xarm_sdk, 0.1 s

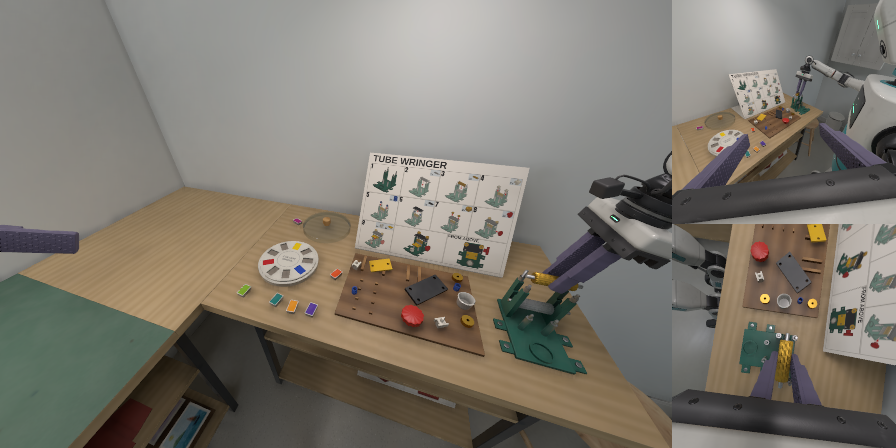R 507 -404 127, 4 20 -98, 98 -20 0, 23. L 261 299 341, 44 -82 -38, -80 -54 25, 128. Base. Camera 157 9 489, 81 9 -58, 11 -99 0
right.set_servo_cartesian([507.1, -403.9, 127.0, -179.7, -12.0, 78.6])
right.set_gripper_position(154)
left.set_servo_cartesian([261.0, 299.3, 341.3, 146.5, -63.1, -25.3])
left.set_gripper_position(850)
base.move(0.0, 0.0, 0.0)

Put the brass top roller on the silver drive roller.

right.set_servo_cartesian([507.1, -404.0, 124.0, -179.8, -12.1, 78.6])
right.set_gripper_position(0)
left.set_servo_cartesian([260.8, 299.4, 341.3, 146.5, -63.1, -25.3])
